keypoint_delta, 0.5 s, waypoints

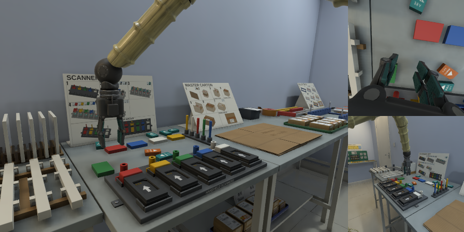R -211 219 678, 1 100 -1, 88 0 48, 50. Base. Camera 297, 0 19 98, 100 -2 0

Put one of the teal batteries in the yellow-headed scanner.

R409520635496499509502499497 B500500500
